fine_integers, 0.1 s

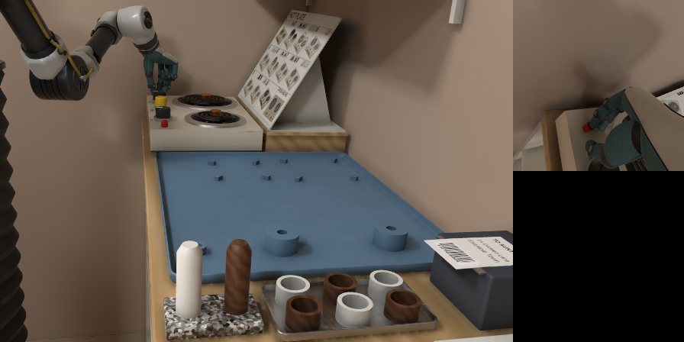R 605 -296 89, 5 0 -100, 94 -35 5, 18, tips 15 29 124, 23 60 124, 6 65 125, -10 40 66, -21 39 60. Base. Camera -862 -757 369, 94 10 -32, 13 -99 6
60501,-29587,8930,25504,17786,645,1819,1460,2940,12448,2297,6046,12390,607,6472,12527,-994,3990,6617,-2150,3888,5989,0,0,0

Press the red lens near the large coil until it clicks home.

59882,-29528,8328,25757,17997,40,2283,1472,2926,12449,2497,7046,12790,603,6427,12537,-1001,4000,6568,-2129,3882,5991,-8,-6,-1
